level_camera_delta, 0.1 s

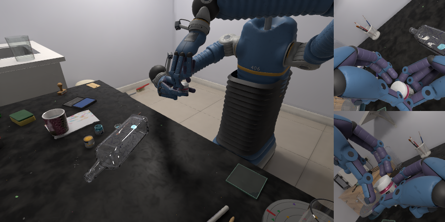R 72 255 567, 80 5 -60, -59 -7 -80, 10, tips 16 29 145, 15 70 142, 6 37 73, -9 36 58. L 54 217 564, -1 100 0, 53 0 85, 50, tips 15 -9 144, 23 -74 142, 6 -74 142, -9 -31 71. Camera 459, -1 50 86, 100 1 0

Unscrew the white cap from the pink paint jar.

R500500500500500500490t500514499i501481494m500500497r500500500 L501503498500550501500t500500500i500499500m500500500r500500500
